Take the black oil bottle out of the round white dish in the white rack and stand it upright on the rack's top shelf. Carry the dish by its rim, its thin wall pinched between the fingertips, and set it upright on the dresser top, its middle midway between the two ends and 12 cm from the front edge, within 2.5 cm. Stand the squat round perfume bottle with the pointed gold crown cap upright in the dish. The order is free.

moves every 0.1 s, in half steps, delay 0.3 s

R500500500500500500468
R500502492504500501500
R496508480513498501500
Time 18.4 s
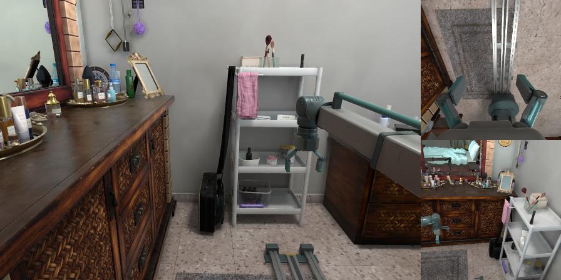C517 R576588462500600500600500499096e580534437

R493516460523496502500
R490522444534494503500
R491526432540492503500
R490528428545492504500
R487530427545492504500
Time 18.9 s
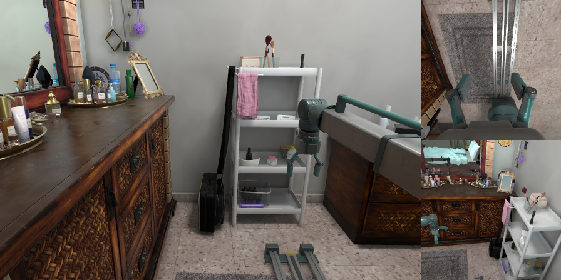C517 R576589458499600508600501501073e580535431

R487530425545492506500
R487528427545492506500
R489528426547492505500
R487528427547492503500
R487528425547492503500
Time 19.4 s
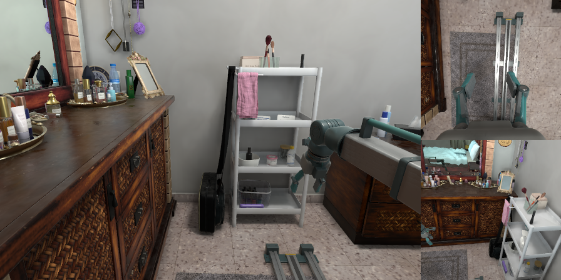C517 R573596443495592539600502507064e580544399

R487526427545492504500
R490526428541492505500
R491520438535492505500
R493516452528494502500
R496510472517496501500
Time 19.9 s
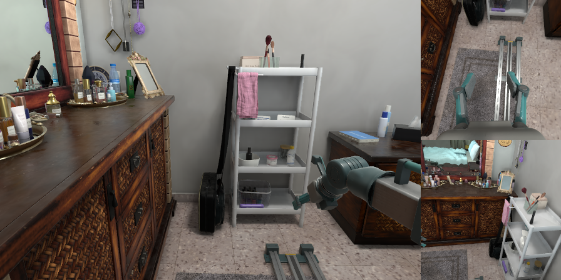C517 R570602427490573567599501513064e581558367

R498506486
R499502496
hold
hold
hold
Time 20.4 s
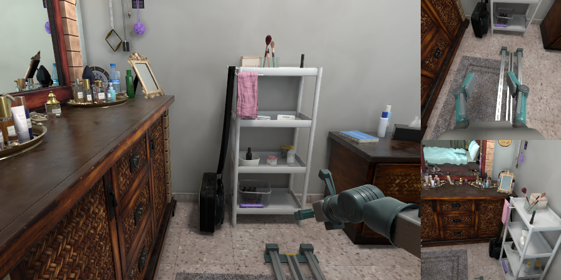C517 R569604419487562578599500517064e583566351

B504500500
B509500500
B516500500
B522500500
B528500500
B534500500
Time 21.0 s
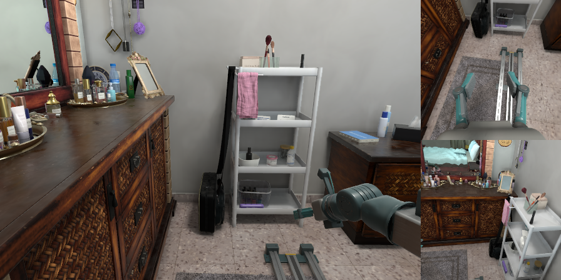C517 R569604421487562577599500517064e583566352

B540500500
B545500500
B549500500
B554501500
B558501500
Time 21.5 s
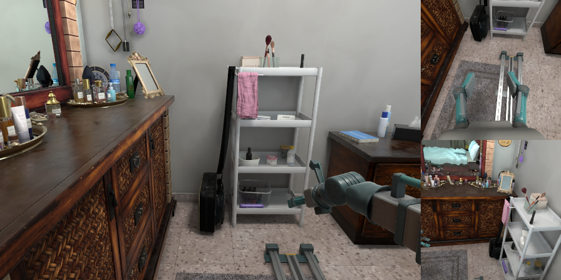C517 R569604439487562577599500517064e583566368

B562500501
B565500501
B568500500
B570500500
B572500500
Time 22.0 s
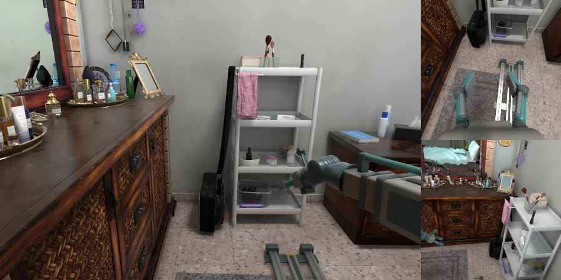C517 R569604470487562577599500517064e583566398

B574500500
B574500500
B574500500
B574500500
B574500500
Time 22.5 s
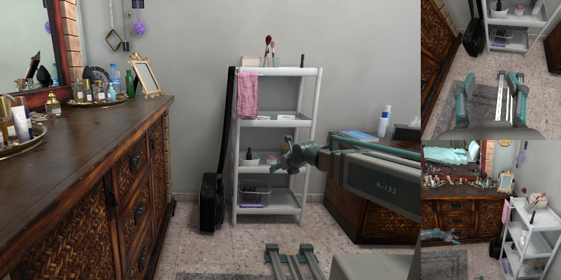C517 R569604508487562577599500517064e583566436

B572500501
B570500501
B567500500
B565500500
B561500500
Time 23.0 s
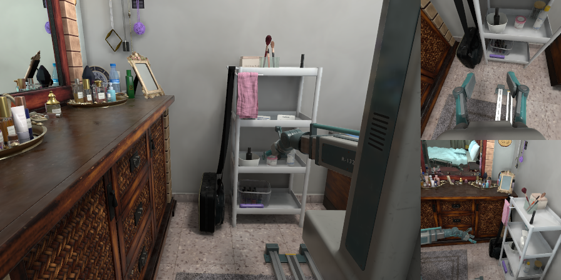C517 R569605547486562577599500517064e583566476

B557500500
B553500500
B549500500
B544500500
B538500500
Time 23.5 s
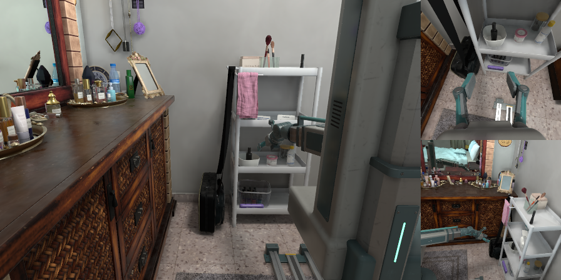C517 R569604581486562577599500517064e583566510

B532500500
B526500500
B521500500
B515500500
B508500500
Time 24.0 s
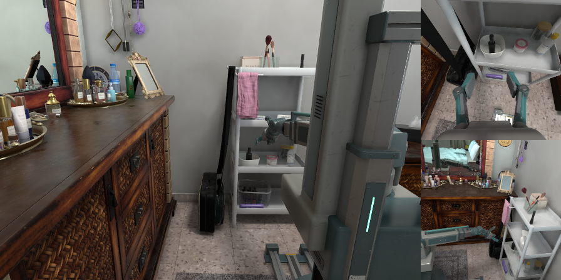C517 R569605602486562577599500517064e583566532

hold
hold
hold
hold
R497514518
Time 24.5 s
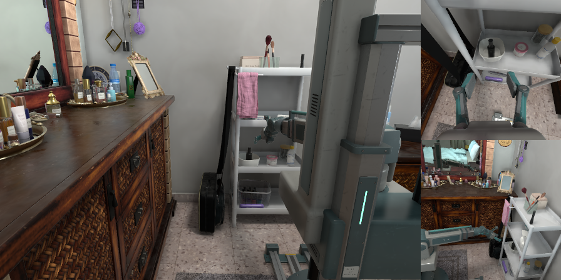C517 R569604607486562577599500517064e583566539

R493530540
R488552568
R485566587
R482576599
R482580603
R483578601
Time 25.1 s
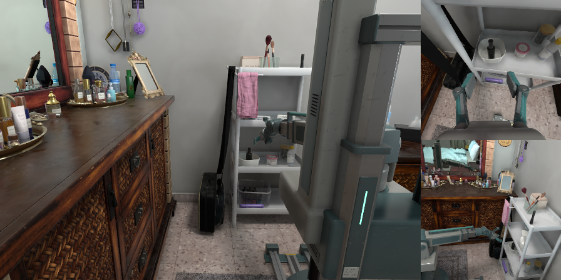C517 R568609612486562577599500517064e582570544

R485574592
R486558575
R490542553500502500500
R494522529
R497510511
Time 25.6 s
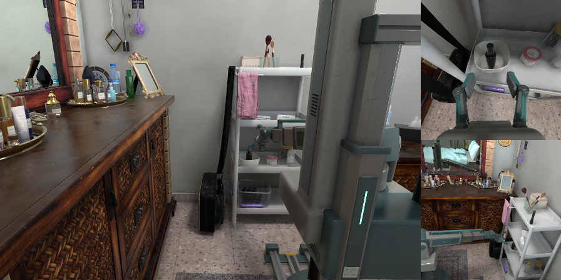C517 R565625634486562577599500517064e579584566

hold
hold
R500500500
hold
R498506509
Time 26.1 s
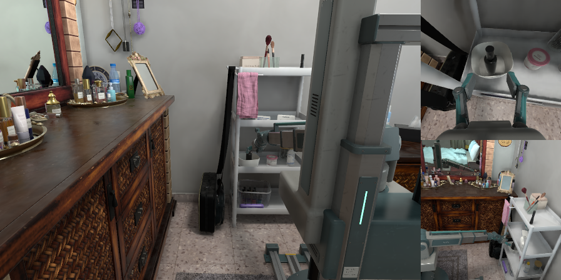C517 R564630640487562578599500516064e577589573

R496518522
R491536542502498499500
R488552562
R487558570
R488554568
R491544555
R493534541
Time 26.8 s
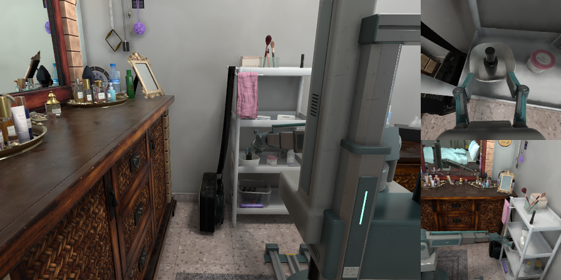C517 R563635646487561578599500517064e576594578

R496524528
R496512516
hold
hold
R500500500500500500460
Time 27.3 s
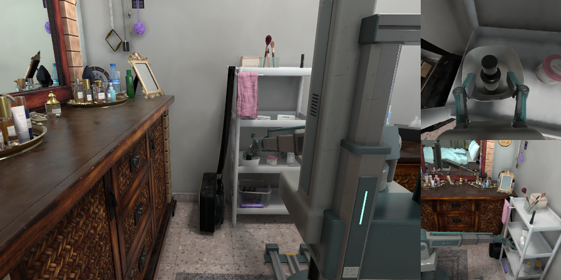C517 R561645658487561578599500517064e574603590

R500500500500500500460
R500500500500500500460
hold
R500500500500500500460
R500500500500500500460
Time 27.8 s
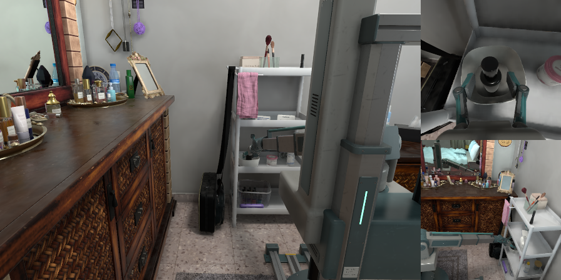C517 R560645659487561578599500517061e574603591

R500500500500500500490
R500500500500500500490
R500488500500500500490
R501466498
R501438498
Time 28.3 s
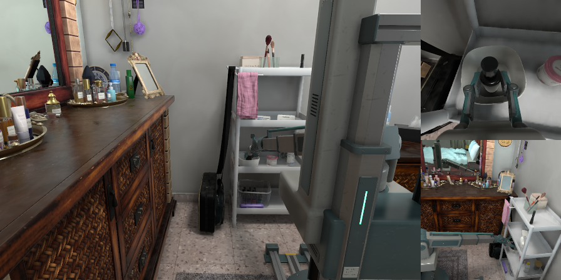C517 R560645659487561578599500517038e574603591

R501414496
R501412496
R501424496
R501450496
R499474498
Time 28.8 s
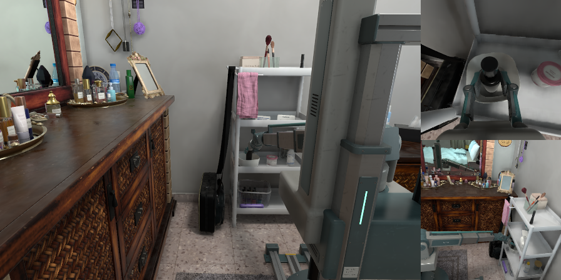C517 R561635658487561578599500517038e574596590

hold
hold
hold
R504494476
R506490448
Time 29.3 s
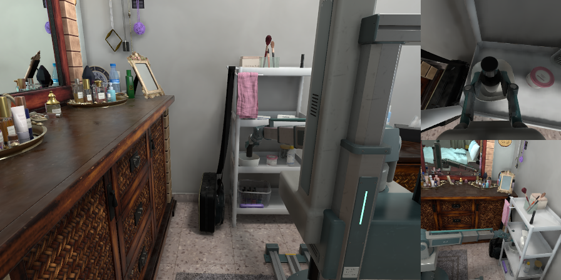C517 R561627658487561578599500517038e574587589

R510484412
R511482387
R513480370
R515478363
R517470364
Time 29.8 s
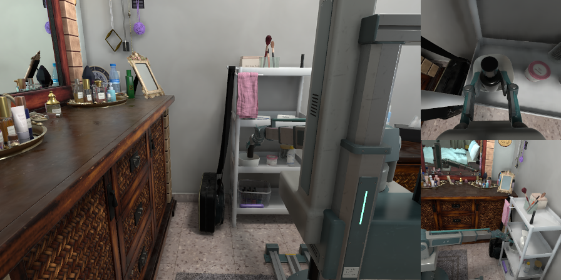C517 R562625648487561578599500517038e575585582

R522458371
R528434388500502500500
R533410412500504500500
R538388443500504500500
R542376473500504500500
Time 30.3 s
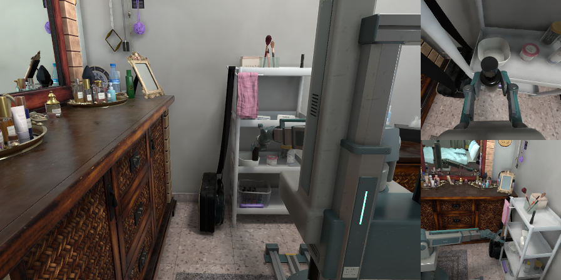C517 R565618620487561578599500517038e578580554

R544368494500504500500
R543366504500506500500
R541366507
R541366507502506499500
R544364508
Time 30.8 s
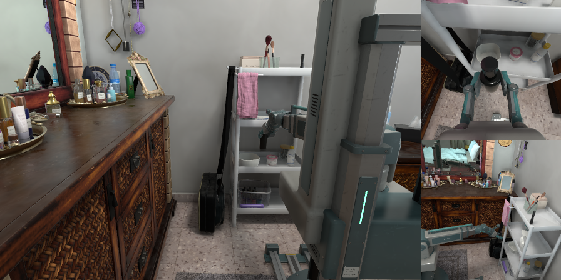C517 R573594610489562578599500514038e585560542

R544364508502506499500
R544366508
R542366509500506500500
R541366507
R541366507502506499500
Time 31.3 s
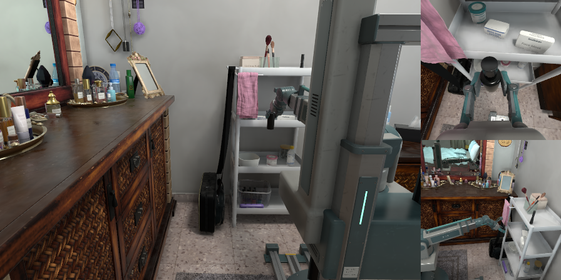C517 R582565612492562578599500510038e591537543

R542366509502506501500
R542366509
R544364508500504500500
R543364506500504500500
R541364507502506499500
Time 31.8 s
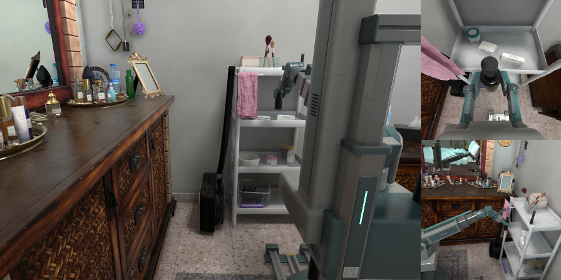C517 R591536613495562579600500507038e596513545

R542366509502506499500
R542366509502506499500
R542366509
R544366515500504500500
R541370526500504500500
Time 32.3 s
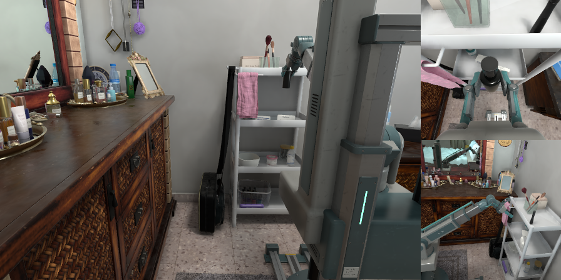C517 R600508614497561579600500503038e603488548

R536390554500506500500
R528414585
R518450615
R510482630
R504510630
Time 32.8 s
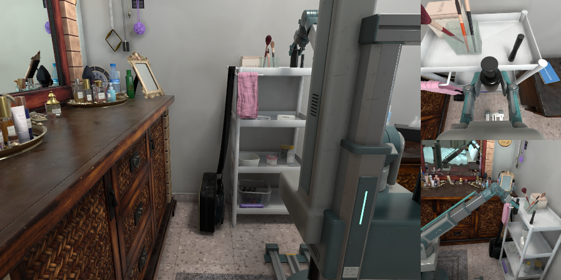C517 R609481620500562579600500500038e609463554

R500526618
R501550591
R501568562
R501572531
R499560511
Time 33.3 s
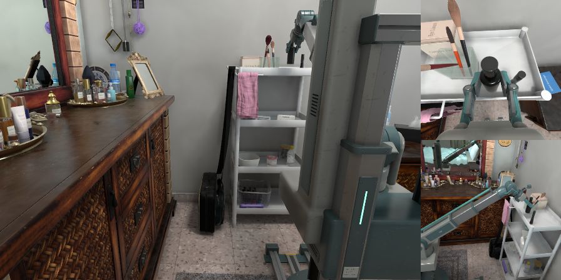C517 R611479647501562579600500499038e611457579

R498536501
R499518498
hold
hold
hold
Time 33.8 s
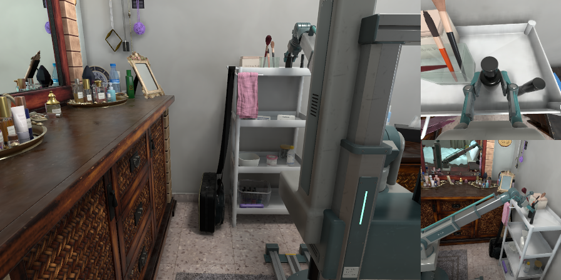C517 R611492652501561579600500499038e611469586

hold
R500504500
R500508500
R500512500
R500514500
R499514498
R500500500
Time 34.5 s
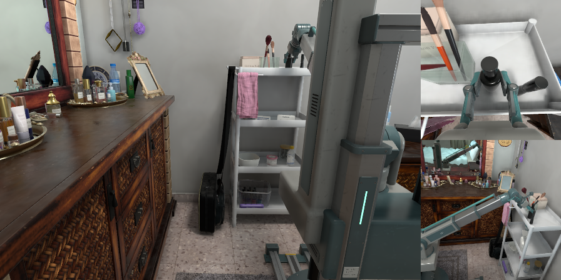C517 R611493652501562579600500499038e611470586

R500500500
hold
hold
hold
hold
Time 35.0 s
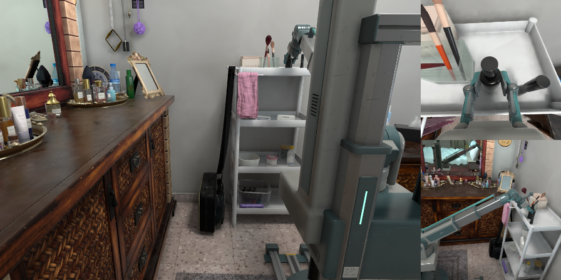C517 R611494652501561579600500499038e611471585

R500500500500500500518
hold
hold
hold
hold
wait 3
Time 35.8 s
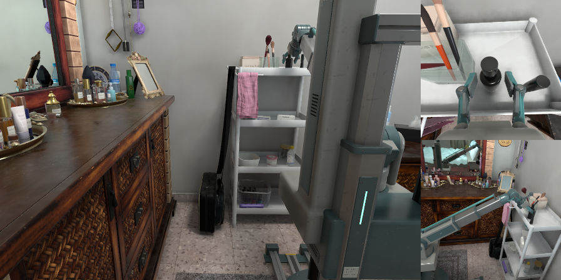C517 R611494652501561579600500499056e611471585

R500488477
R499478452
R494470414
R490474391
R481492374
R474514372500500500484
R469552392499500502500
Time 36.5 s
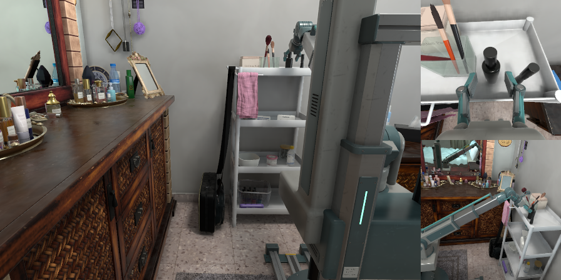C517 R611490643501561579600500499056e611469579

R468588418
R470618452497498505500
R473632477497498505500
R475636493498498507500
R476638496497498505500
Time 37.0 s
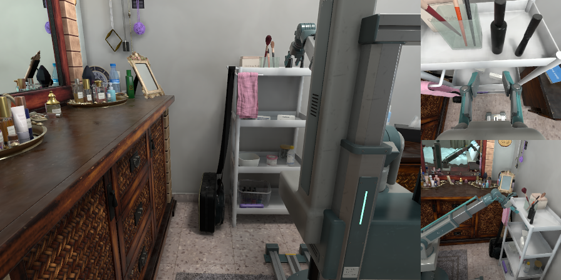C517 R605499620500562579600501499041e606475556

R477640498497498505500
R477640498495498505500
R477640498495498505500
R477638498497498505500
R479638498497498505500
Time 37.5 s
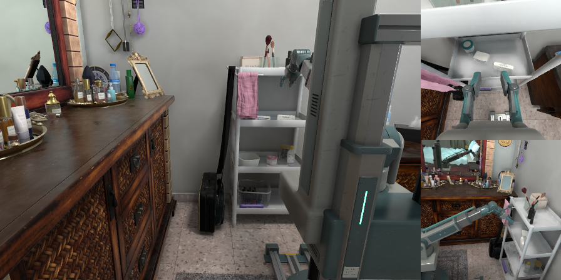C517 R599528619496563578600505501040e603500552

R477638498498498507500
R477640498
R477640498497500505500
R477640498495498505500
R477638498495498505500
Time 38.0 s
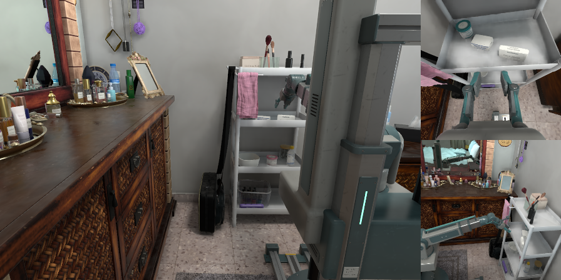C517 R595558619493564577600509502040e601525551

R477638498495498505500
R477638498497498505500
R477638500497498505500
R476638505497498505500
R478636519497498505500
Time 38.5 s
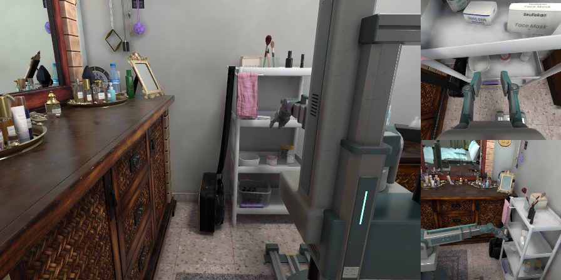C517 R589588619490565575599513503040e598549551

R477632536497500505500
R478622560
R479610579499500502500
R483594592
R484578596
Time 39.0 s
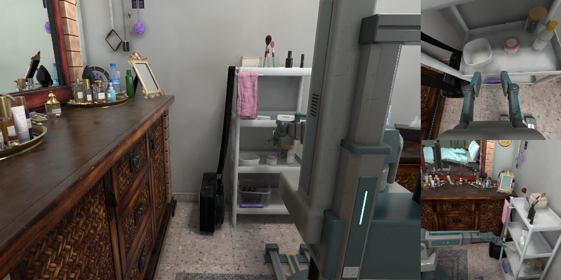C517 R585617623486565574599517503040e596573555

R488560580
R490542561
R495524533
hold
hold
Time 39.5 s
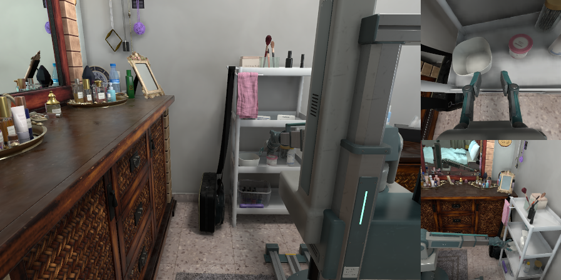C517 R581635641486566574598517503040e593590573

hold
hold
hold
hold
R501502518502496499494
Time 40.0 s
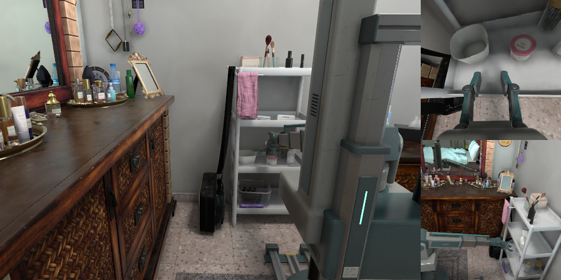C517 R581637644486566574598517503040e592593578

R501504539506492500500
R500508566511486501500
R499512584515484502500
R497512592518482503500
R498512588518482503500
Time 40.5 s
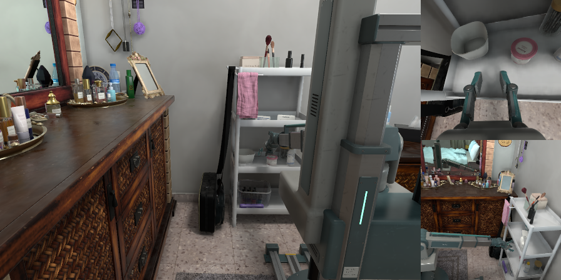C517 R581637648484564575598517506034e593594580

R499508571513486502500
R500506550511490501500
R499502527506494500500
hold
R501500504
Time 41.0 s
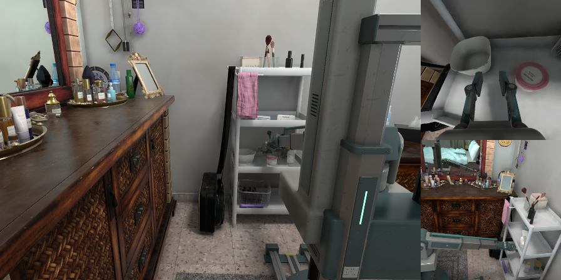C517 R581639665474555579596518520034e597601595

hold
hold
R492504523
R483508551498500501500
R473516587496498499500
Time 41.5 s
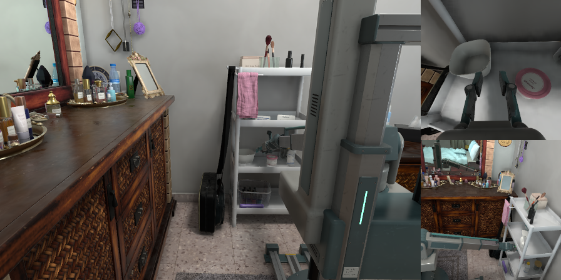C517 R581640668472554580596517522034e599602598

R467526605491498498500
R464544602489498497500
R466558585484498496500
R473560558
R481550537493498498500
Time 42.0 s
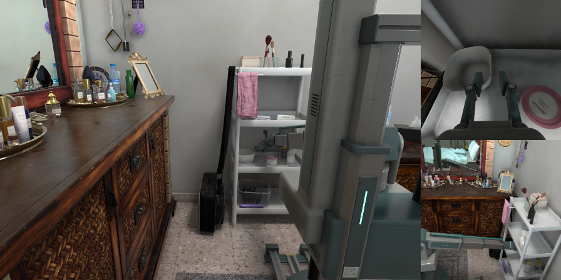C517 R577643682472556578596517522034e596604611

R490532517
hold
hold
R500502500500500500466
hold
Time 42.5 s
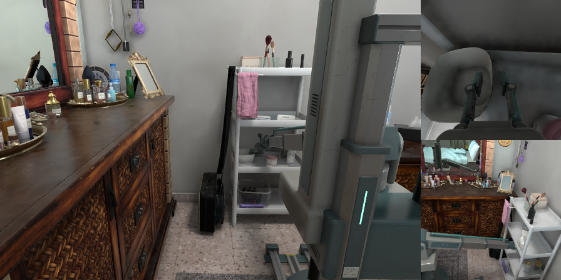C517 R572653692472562574596517523034e591611626

hold
hold
hold
hold
hold
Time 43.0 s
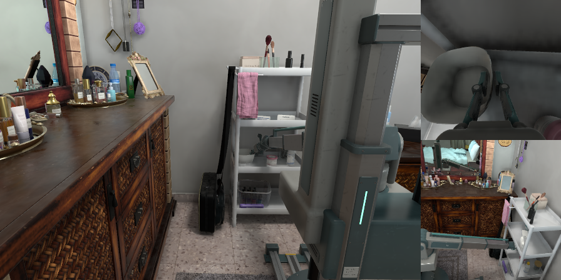C517 R572654692472562573596517523007e591611626

hold
R502498499
R502488493
R504474484
R506466469
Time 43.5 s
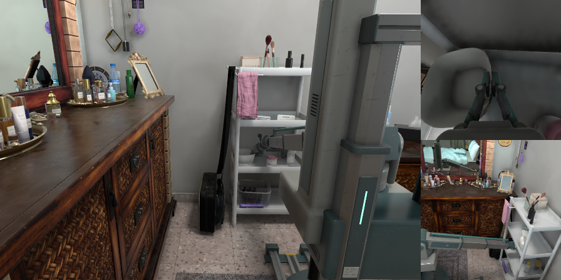C517 R572653692471562573596518523004e591611627

R509466458
R509474460
R507480467
hold
hold
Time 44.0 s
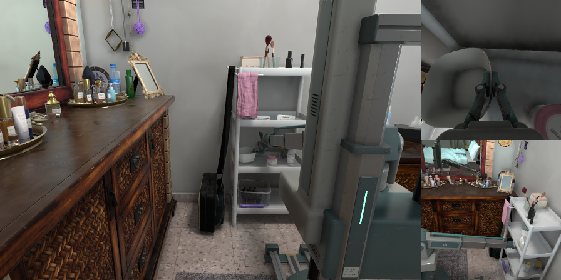C517 R573648687472562574596517523003e591607622

R501498498
hold
hold
R500500500
R501500498
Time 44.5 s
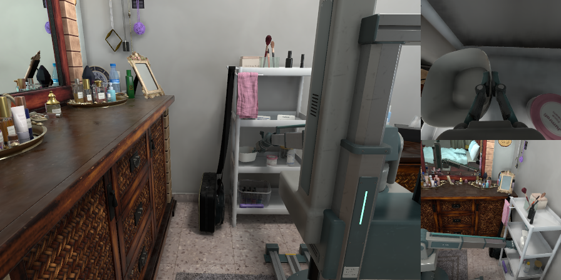C517 R574646684472562574596517523003e592605618

R506492477
R512484453
R521470419
R526462395
R529460375
R527462368
R524466366
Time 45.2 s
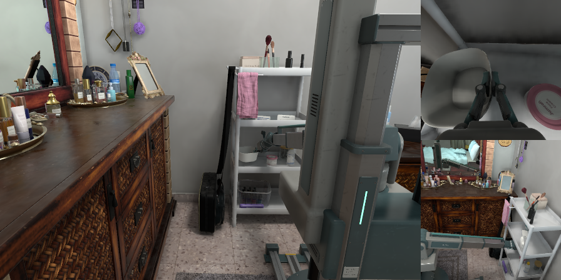C517 R575644677472562574596517523003e594602611

R522468365
R519470363
R519470363
R519470363
R517470364
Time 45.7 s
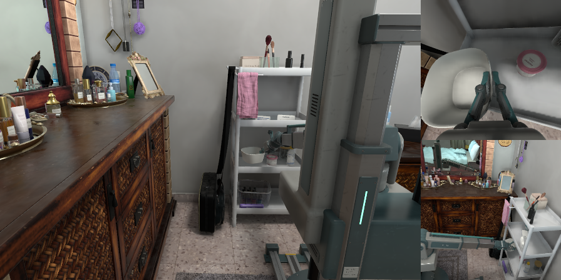C517 R581636650472561574596517523003e599595584

R509464364
R496456370499496502500
R471444383499492502500
R445432401500490500500
R421422421500488500500
